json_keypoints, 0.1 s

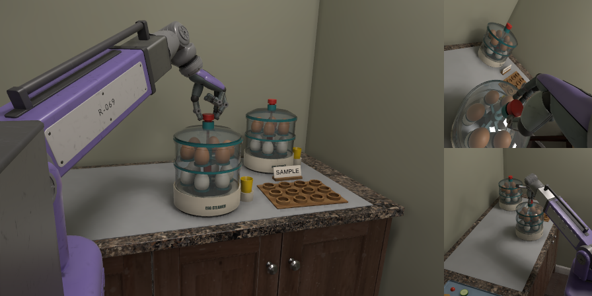R 517 -409 271, -1 1 -100, 18 -98 -1, 33, tips 15 21 122, 23 70 123, 6 68 122, -8 28 65, -17 31 56. Base. Camera -388 -168 440, 92 -29 -27, -29 -96 3
{"arm": {"points": [518.1, -410.1, 391.1, 512.4, -383.1, 271.4, 521.8, -435.1, 270.9], "thumb": [15.2, 21.3, 121.9], "index": [23.5, 69.9, 122.9], "middle": [5.8, 68.4, 121.9], "ring": [-7.9, 28.5, 64.9], "little": [-17.0, 31.2, 56.4]}, "base": [0.0, 0.0, 0.000]}

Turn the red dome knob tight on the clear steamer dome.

{"arm": {"points": [517.2, -408.5, 391.6, 498.3, -387.2, 271.6, 536.2, -429.5, 271.6], "thumb": [14.8, 20.2, 121.0], "index": [23.5, 72.2, 122.9], "middle": [5.8, 70.3, 121.8], "ring": [-7.8, 28.5, 63.6], "little": [-16.7, 31.2, 56.9]}, "base": [0.0, 0.1, 0.000]}
